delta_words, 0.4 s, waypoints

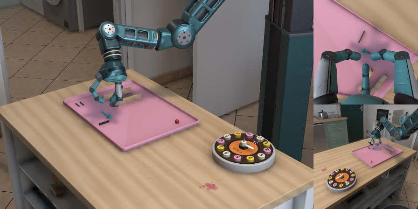R -180 804 1611, -17 98 -9, -55 -3 83, 27, tips 0 -22 137, 18 11 137, -19 11 137. Base. Camera 860, -1 45 89, 100 2 0

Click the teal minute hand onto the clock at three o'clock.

R right 1 down 17 away 1 tipaway 5 cw 1 tipright 10t500500500i500500500m500500500 B500500500
